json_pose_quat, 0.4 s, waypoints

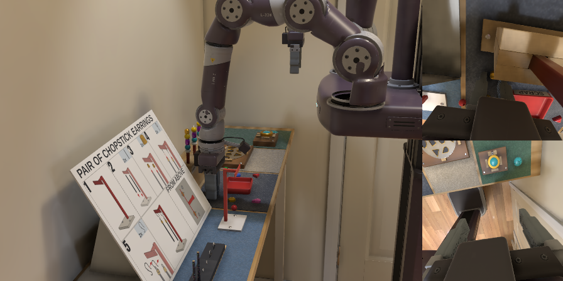R 239 -337 1082, 0 -1 -100, 0 -100 1, 94. L 418 146 822, 0 0 -100, -4 -100 0, 22. Base. Camera 117 1372 1389, 23 -92 -31, -97 -23 -2
{"right": {"position": [0.239, -0.337, 1.082], "rotation": [0.003, 1.000, 0.000, -0.002], "gripper": 0.094}, "left": {"position": [0.418, 0.146, 0.822], "rotation": [0.002, -1.000, 0.021, 0.000], "gripper": 0.022}, "base": [0.000, 0.000, 0.000]}

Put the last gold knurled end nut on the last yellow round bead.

{"right": {"position": [0.238, -0.337, 1.082], "rotation": [0.000, 1.000, 0.000, -0.001]}, "left": {"position": [0.418, 0.146, 0.814], "rotation": [0.001, -1.000, 0.023, -0.002]}}
